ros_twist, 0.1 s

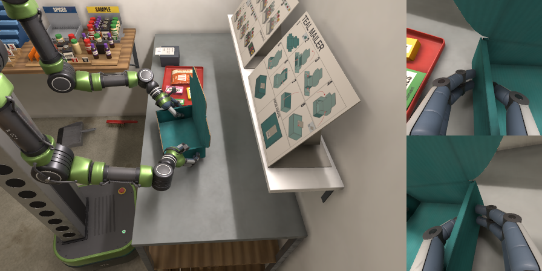R 573 -124 886, 75 38 -54, 30 -93 -22, 6, tips 0 -14 143, 12 9 144, -12 9 144. L 567 137 877, 69 -17 -70, -11 -98 13, 4, tips 0 17 143, 12 -4 145, -12 -5 146. Base. Camera 437 -776 1806, 16 62 -77, 97 -23 2

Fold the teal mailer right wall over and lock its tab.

right_twist: {linear: {x: 0.005, y: -0.005, z: -0.004}, angular: {x: 0.00, y: 0.00, z: 0.00}}
right_gripper: {position: 0.000}
right_thumb: {thumb_x: 0.000, thumb_y: 0.000, thumb_z: 0.000}
right_index: {index_x: 0.000, index_y: 0.000, index_z: 0.000}
right_middle: {middle_x: 0.000, middle_y: 0.000, middle_z: 0.000}
left_twist: {linear: {x: 0.005, y: -0.005, z: -0.002}, angular: {x: 0.00, y: 0.00, z: 0.00}}
left_gripper: {position: 0.000}
left_thumb: {thumb_x: 0.000, thumb_y: 0.000, thumb_z: 0.000}
left_index: {index_x: 0.000, index_y: 0.000, index_z: 0.000}
left_middle: {middle_x: 0.000, middle_y: 0.000, middle_z: 0.000}
cmd_vel: {linear: {x: 0.000, y: 0.000}, angular: {z: 0.00}}
